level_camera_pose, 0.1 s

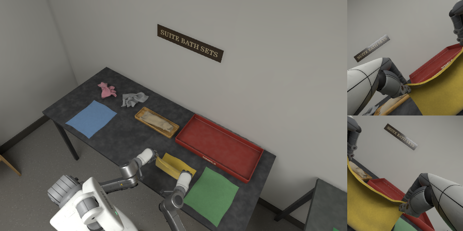R 145 1261 590, 26 81 53, 35 -59 73, 0, tips 17 40 135, 18 57 136, 7 48 68, -11 47 60. L -37 1262 712, 40 80 44, -54 59 -60, 0, tips 18 -46 135, 17 -59 137, 7 -48 68, -11 -47 60. Base. Camera 1433, 4 77 64, 100 -6 0
R536815397526581553535441573000t500500500i500500500m500500500r500500500 L491816428540580544446559440000t500500500i500500500m500500500r500500500 B500500500

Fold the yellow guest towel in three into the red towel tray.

R537815398526581553535441573000t503524490i505476489r500499500 L491815429540581544446559440000t503476490i505526489
